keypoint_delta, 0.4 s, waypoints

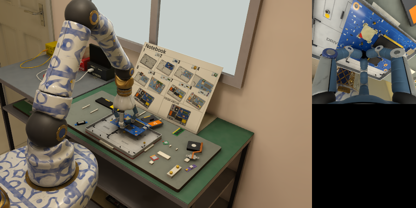R -84 750 1105, 1 100 1, 79 0 -61, 12, tips 0 -13 132, 12 7 132, -12 7 132. Base. Camera 812, 3 50 86, 100 -7 0

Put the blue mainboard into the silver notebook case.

R533518474511500493493500507t500516488i478487479m522487479 B500500500
